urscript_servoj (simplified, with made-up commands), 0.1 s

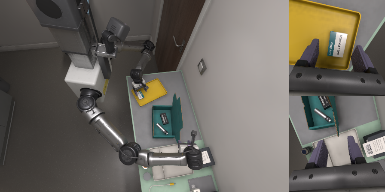R joints 86 42 -58 53 -78 108 -79, 636 -369 280, -6 52 -86, 99 13 1, 45. L joints 60 32 -81 140 -132 87 48, 331 30 73, 26 -35 -90, -80 -59 0, 72. Torso joints 484. Base. Camera 370 -533 1220, 0 42 -91, 99 13 6
right: servoj([1.5035, 0.7289, -1.0073, 0.9295, -1.3635, 1.8885, -1.3825])
right: rq_move(132)
left: servoj([1.0432, 0.5589, -1.4053, 2.4506, -2.2986, 1.5226, 0.8326])
left: rq_move(61)
set_torso([0.484])
set_base([0.000, 0.000, 0.0000])

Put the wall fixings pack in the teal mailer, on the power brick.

left: servoj([1.0125, 0.5603, -1.4290, 2.4237, -2.3441, 1.4959, 0.8138])
left: rq_move(80)
